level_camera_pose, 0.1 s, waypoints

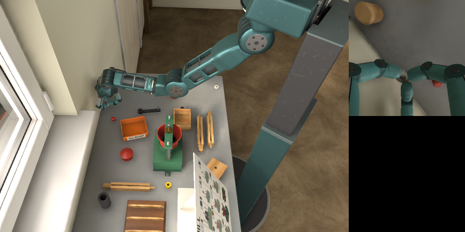R -282 1006 880, -8 100 1, 47 5 -88, 15, tips 0 -19 137, 9 5 136, -17 10 137. Base. Camera 1042, 2 78 63, 100 -3 0
R429752470492600501547505412015t500500500i500500500m500500500 B500500500

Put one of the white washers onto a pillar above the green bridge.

R429751470492600500548504413000t500503498i498499499m503498498
